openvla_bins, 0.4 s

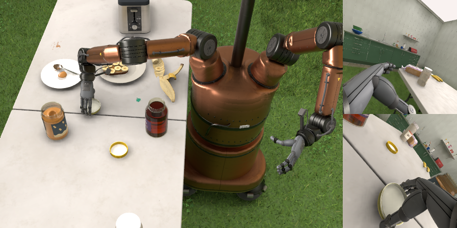R -349 -35 1849, -4 70 71, -6 71 -70, 81, tips 12 -12 102, 18 84 105, 4 84 106, -11 82 102. L 343 133 1447, -96 20 20, 1 -69 72, 81, tips 12 29 91, 18 -107 92, 3 -109 92, -11 -109 89. Camera 1399, 3 -66 -75

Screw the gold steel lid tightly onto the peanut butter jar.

154 113 86 128 159 122 214 128 129 127 128 129 127 127 129 127 128 128 128 86 111 142 97 112 153 255 128 128 128 128 128 128 128 127 128 128 128 128
